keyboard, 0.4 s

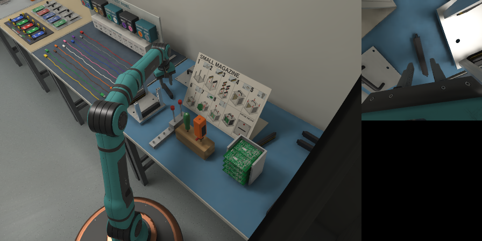R -171 1080 1193, 0 100 0, -89 0 -45, 41. Base. Camera 1142, -6 76 65, 100 8 0

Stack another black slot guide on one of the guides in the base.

> d1 f32 q1
